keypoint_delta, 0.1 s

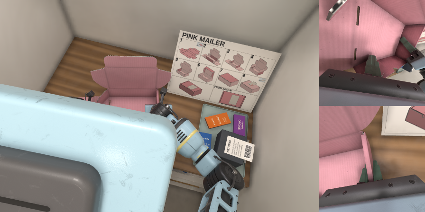R 48 893 433, -1 84 55, 100 -2 4, 9. L -134 891 365, 64 76 8, 77 -64 -4, 0. Base. Camera 915, 6 90 44, 100 -6 0

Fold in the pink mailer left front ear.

R501510497511497506494496506 L501501499503497500496503500 B500500500
